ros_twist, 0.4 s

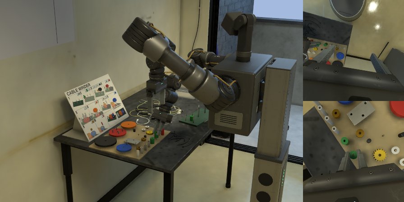R 514 -99 52, 16 40 -90, 93 -38 0, 21. L 378 174 324, 0 0 -100, 0 100 0, 110. Base. Camera -340 1594 925, 44 -83 -34, -89 -46 0

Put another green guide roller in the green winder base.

right_twist: {linear: {x: -0.052, y: -0.154, z: 0.093}, angular: {x: -0.01, y: 0.01, z: 0.21}}
right_gripper: {position: 0.000}
left_twist: {linear: {x: 0.000, y: 0.000, z: 0.000}, angular: {x: 0.00, y: 0.00, z: 0.00}}
left_gripper: {position: 0.110}
cmd_vel: {linear: {x: 0.000, y: 0.000}, angular: {z: 0.000}}
